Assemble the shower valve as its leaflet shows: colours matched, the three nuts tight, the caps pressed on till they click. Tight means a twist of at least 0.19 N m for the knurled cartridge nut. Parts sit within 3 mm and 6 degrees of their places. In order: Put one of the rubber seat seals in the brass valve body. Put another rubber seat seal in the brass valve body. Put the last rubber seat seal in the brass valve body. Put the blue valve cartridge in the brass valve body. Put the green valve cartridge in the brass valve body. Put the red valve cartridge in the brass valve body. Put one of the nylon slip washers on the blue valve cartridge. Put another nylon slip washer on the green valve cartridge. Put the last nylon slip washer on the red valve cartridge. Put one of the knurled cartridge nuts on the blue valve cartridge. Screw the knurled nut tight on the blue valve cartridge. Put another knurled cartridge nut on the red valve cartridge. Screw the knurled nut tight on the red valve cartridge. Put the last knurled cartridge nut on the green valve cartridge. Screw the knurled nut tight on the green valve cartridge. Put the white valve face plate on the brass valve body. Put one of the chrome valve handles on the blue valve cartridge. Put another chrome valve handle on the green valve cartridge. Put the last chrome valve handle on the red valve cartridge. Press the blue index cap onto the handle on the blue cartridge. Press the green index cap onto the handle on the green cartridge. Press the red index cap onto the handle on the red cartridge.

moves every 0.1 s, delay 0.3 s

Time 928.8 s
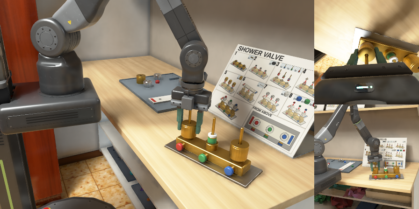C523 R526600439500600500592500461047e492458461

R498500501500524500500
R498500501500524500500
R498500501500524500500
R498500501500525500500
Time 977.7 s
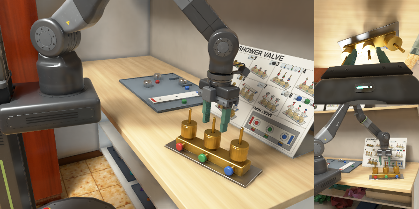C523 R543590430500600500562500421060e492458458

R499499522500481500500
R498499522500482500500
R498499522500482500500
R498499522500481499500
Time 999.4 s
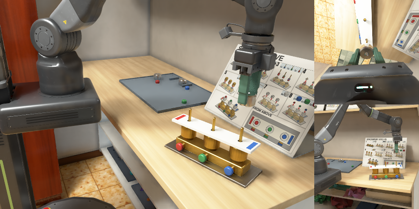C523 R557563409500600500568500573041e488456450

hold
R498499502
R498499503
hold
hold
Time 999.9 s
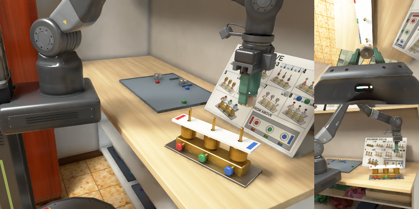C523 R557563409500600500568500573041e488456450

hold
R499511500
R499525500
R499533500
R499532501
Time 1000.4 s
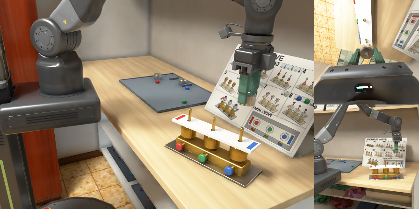C523 R557564410500600500568500573041e489457450

R498525501
R498518501
R499517500
R499521500
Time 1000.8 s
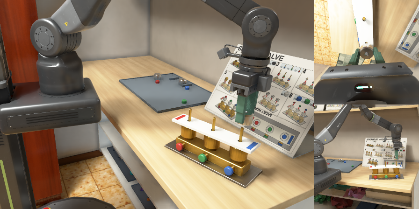C523 R557578410499600500568500573041e494463448

R499520500
R498515501
R498508501
hold
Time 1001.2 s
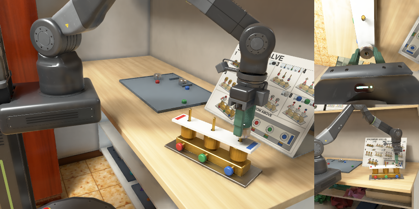C523 R557588410499600500568500573041e498467447

hold
R499499500500500500514
R499498500500500500513
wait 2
R499499501
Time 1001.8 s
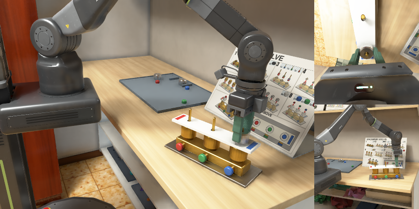C523 R557589409500600500568500573041e498468446

hold
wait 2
R498487501
R498476502
R495471511
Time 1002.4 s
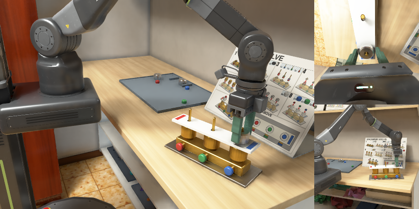C523 R557589410500600500568500573054e498468446

R492476523500501500500
R490484537500502500500
R488493548500503500500
R487499552
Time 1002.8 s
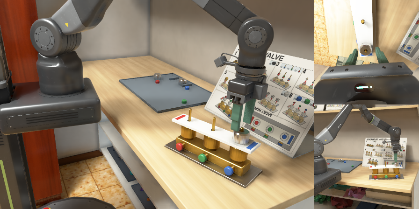C523 R555579414500600500569500573054e493461450

R488502553500502500500
R489505553500502500500
R490506553
R490507552500501500500
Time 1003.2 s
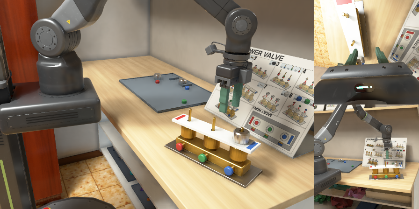C523 R551578436500600500571500570054e490455462

R490507552
R490507552501501500500
R491508553501501500500
R492508553
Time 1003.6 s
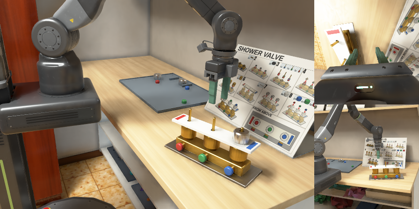C523 R548581459500600499572501569054e488453475

R492508552
R491508552
R491509552
R492508552
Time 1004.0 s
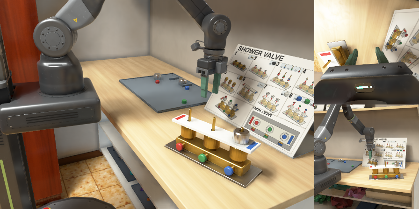C523 R545585482500600500573501568054e488454487

R492508552
R492508552
R492508552
R493507552
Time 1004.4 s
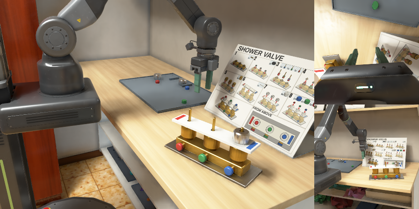C523 R542589507500600499573501568054e487456500

R492507552
R492507552
R492507552501499500500
R492507552501498500500
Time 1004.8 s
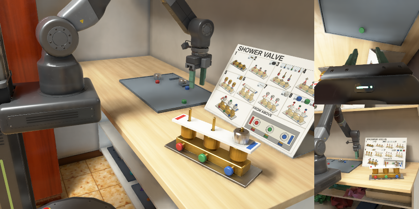C523 R540592527500600499573501568054e485460513

R492506552
R492505552500499500500
R491505552500498500500
R491505552
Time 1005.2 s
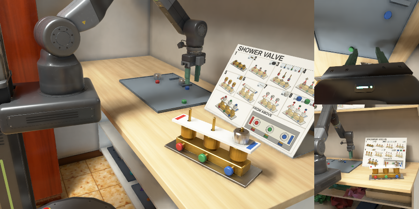C523 R538596550500600500572500570054e483466526

R491505551501498500500
R491505551501497500500
R491504549501497499500
R491504540
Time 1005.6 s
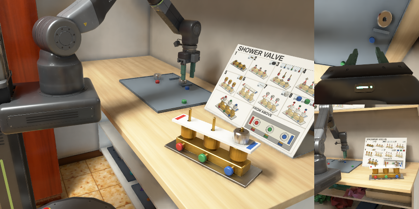C523 R535598573500600499570501571054e479474538

R493504528501498500500
R497503514
hold
hold
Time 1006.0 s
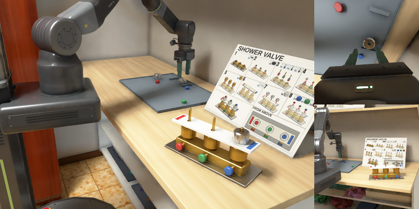C523 R532601592500600500567500574054e476482547

hold
R499499499
hold
R500499498
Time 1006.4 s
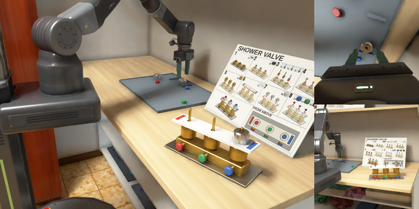C523 R532601593500600500567500574054e476482548

R500499497
hold
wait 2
R500510499
R500520499
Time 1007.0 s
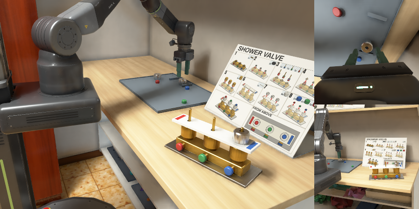C523 R532601592500600500567500574054e476482548

R500523499
R500518499
R500510498
hold
hold
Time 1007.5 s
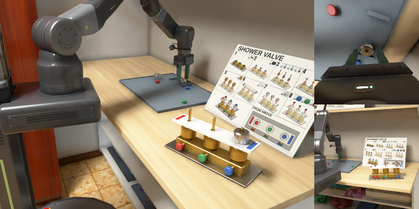C523 R532610592500600500567500574054e478488550

R499499499500500500479
hold
hold
hold
hold
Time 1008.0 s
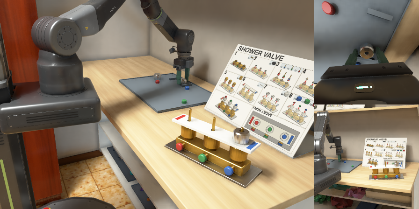C523 R532611592500600500567500574054e479489550

hold
hold
R500499499500500500490
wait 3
R499491499
R499483497
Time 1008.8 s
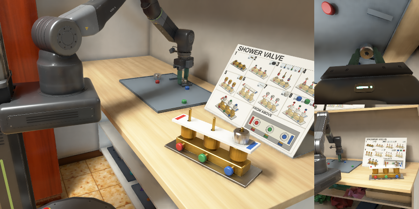C523 R532611592500600500567500574041e479489550

R500478489
R502477479
R503478465
R503479455
R503480449
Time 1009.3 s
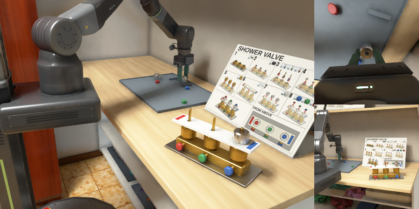C523 R532603588500600500567500574041e478482546

R503482448
R503484448499501500500
R504484448
R504484448
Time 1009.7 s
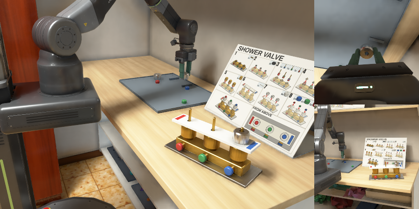C523 R533595567500600500567500574041e478469534

R504485448
R503485448
R503485448
R503486448
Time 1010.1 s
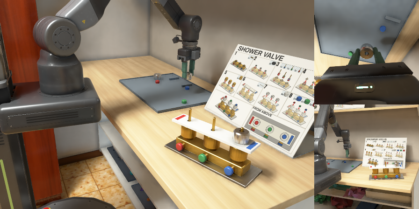C523 R535589548500600500568500574041e479460521

R503486448
R503486448
R503486448
R504486448
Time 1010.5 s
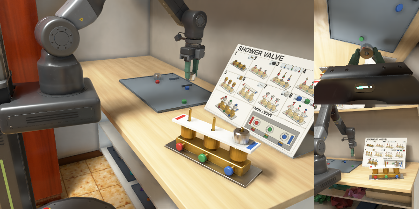C523 R536583523500600500568500574041e478452508

R504486448
R503487448
R503487448
R504487448
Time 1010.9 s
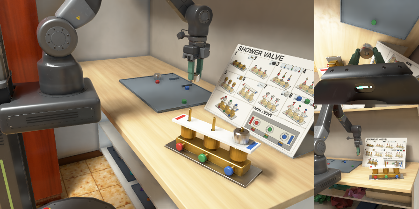C523 R537577503500600500568500574041e477447495

R503487448
R503487448
R504487448
R504488448
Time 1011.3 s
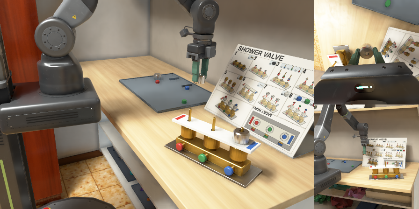C523 R538572480500600500568500574041e476444483

R503488449
R503488449500501500500
R503488448
R503490448
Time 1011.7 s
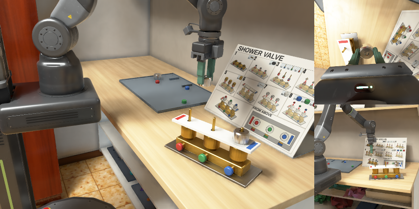C523 R539567458500600500568500574041e475443472

R502491450
R502495459
R501498470
R500499485
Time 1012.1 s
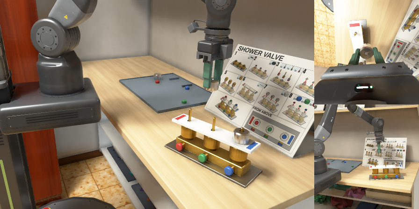C523 R540563435500600501568500573041e475444462

R499499496
hold
hold
hold
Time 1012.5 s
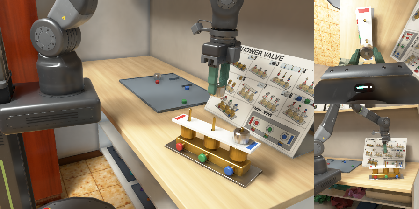C523 R541562424500600500568500573041e476446458

hold
R499499502
hold
R498499502
hold
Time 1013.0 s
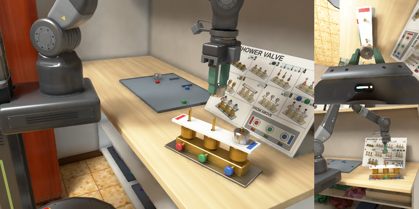C523 R541562424500600500568500573041e477446458

hold
R499512500
R500525500
R500533500
R500533500
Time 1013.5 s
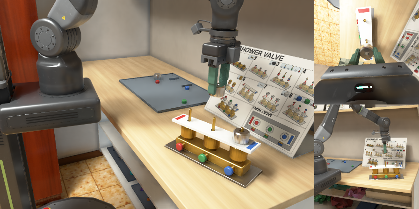C523 R541563424500600500568500573041e478446458

R499526500
R499517501
R498517501
R498521501
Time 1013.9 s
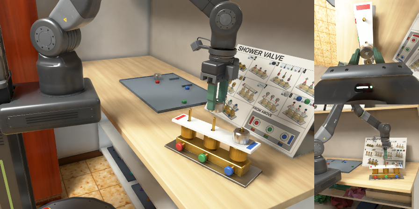C523 R541577424500600500568500573041e485452456

R499521500
R499516500
R498508500
hold
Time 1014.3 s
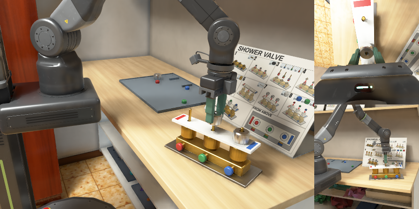C523 R541586424500600500568500573041e490457454

R499500501
hold
R499500501500500500514
hold
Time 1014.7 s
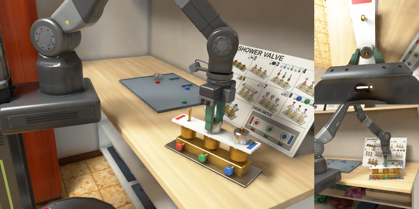C523 R541589424500600500568500573041e491458454

R499499501
hold
hold
hold
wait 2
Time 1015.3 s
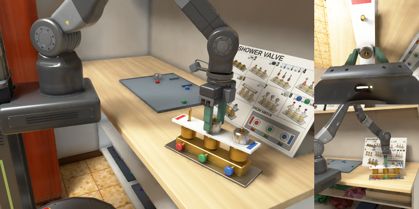C523 R541589424500600500568500573055e491458454

R499487500
R498476502
R495472512
R492476525
R489484539499499500500
R486493550
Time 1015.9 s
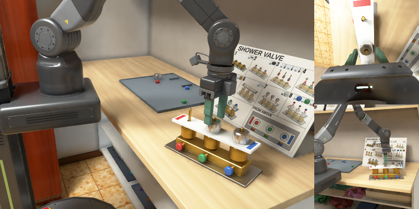C523 R541581426500600500568500573055e487453456

R485500555500499500500
R485503555
R485505554501499500500
R486506554
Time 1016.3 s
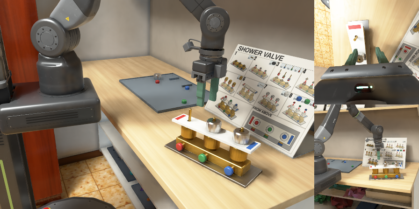C523 R536577446500600499567501574055e481447468

R487508554
R486509555
R486509555
R487509554
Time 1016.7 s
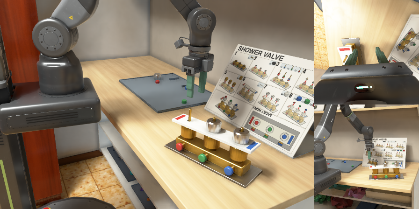C523 R531580470500600499567500574055e479446480

R487509553501499500500
R487510553
R487510554
R487510554
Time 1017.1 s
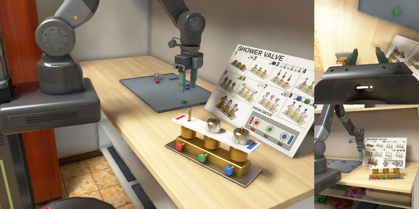C523 R526585496500600500566500575055e477447494

R487509554
R487509554
R487509554
R487510553
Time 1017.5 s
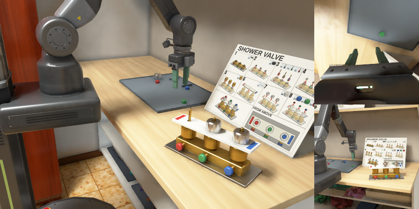C523 R522589517500600499566500575055e476451508

R487509553
R486509553
R486508553
R486508553
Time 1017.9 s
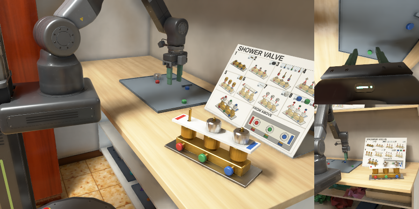C523 R517594541500600500566500575055e472456522

R486507553500501500500
R486506553
R486506553
R486505553
